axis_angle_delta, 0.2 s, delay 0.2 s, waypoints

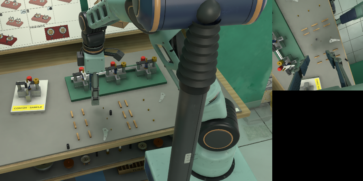R 394 263 115, 1 3 -100, -100 6 -1, 65. Camera -565 379 979, 72 -20 -66, -24 -97 2

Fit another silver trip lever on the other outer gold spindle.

position: -8.5 -0.7 -4.8; rotation: 0.86 -0.01 -0.52 10.0
